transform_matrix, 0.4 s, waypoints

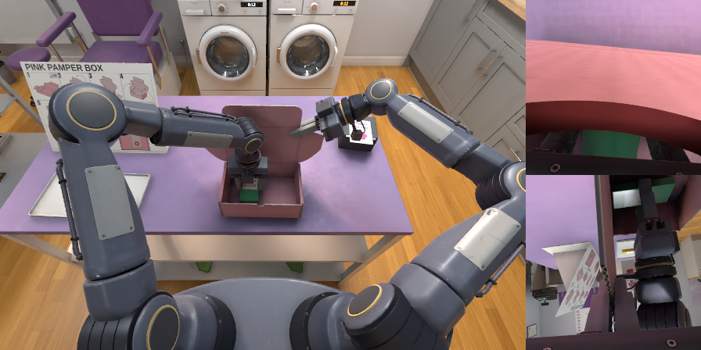R 526 -90 210, 0 86 -51, -100 3 5, 3. L 460 40 41, -1 1 -100, -2 -100 -1, 57. Base. Head 0 55. Camera 46 -1 693, 57 0 -82, 0 -100 0
right matrix: -0.052 -0.999 -0.001 0.526 -0.506 0.025 0.862 -0.090 -0.861 0.045 -0.507 0.210; gripper: 0.003
left matrix: 1.000 -0.024 -0.006 0.460 -0.023 -1.000 0.007 0.040 -0.006 -0.007 -1.000 0.041; gripper: 0.057
base: 0.000 0.000 0.000
head: -0.001 0.960

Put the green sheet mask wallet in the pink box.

right matrix: -0.053 -0.999 -0.002 0.526 -0.505 0.025 0.863 -0.091 -0.862 0.047 -0.505 0.209; gripper: 0.004
left matrix: 1.000 -0.024 0.001 0.460 -0.024 -1.000 0.000 0.040 0.001 0.000 -1.000 0.020; gripper: 0.070
head: 0.001 0.958
